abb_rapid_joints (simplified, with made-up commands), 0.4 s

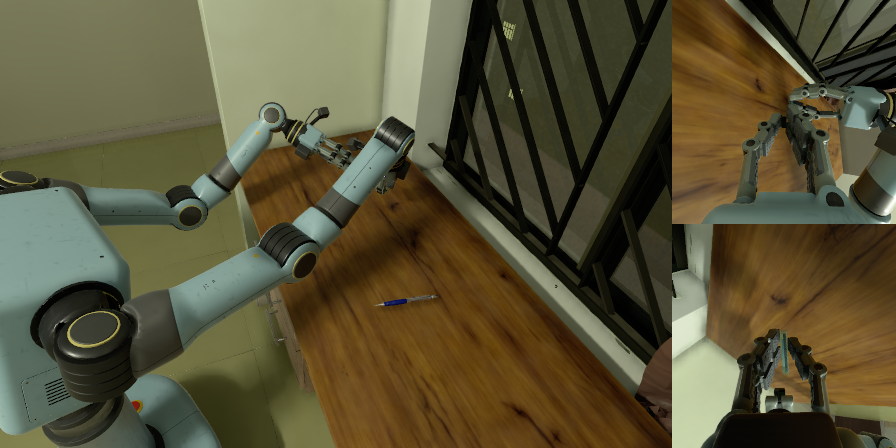R joints 95 -2 41 20 -98 78, 797 -135 95, 32 35 -88, -86 -27 -43, 10. L joints 76 -12 67 -140 82 20, 766 -41 124, 44 -78 -45, -23 -58 78, 6. Torso joints 153. Camera 109 -725 741, 50 57 -65, 74 -67 -1
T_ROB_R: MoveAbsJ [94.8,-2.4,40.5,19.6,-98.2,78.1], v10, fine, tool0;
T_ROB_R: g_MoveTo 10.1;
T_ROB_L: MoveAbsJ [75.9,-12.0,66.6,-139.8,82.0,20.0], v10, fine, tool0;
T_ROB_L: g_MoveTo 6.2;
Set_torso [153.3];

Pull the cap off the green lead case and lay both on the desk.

T_ROB_R: MoveAbsJ [96.5,1.4,35.8,10.9,-102.3,59.3], v200, fine, tool0;
T_ROB_R: g_MoveTo 0.0;
T_ROB_L: MoveAbsJ [78.1,-5.5,64.0,-143.2,91.3,14.6], v300, fine, tool0;
T_ROB_L: g_MoveTo 0.0;
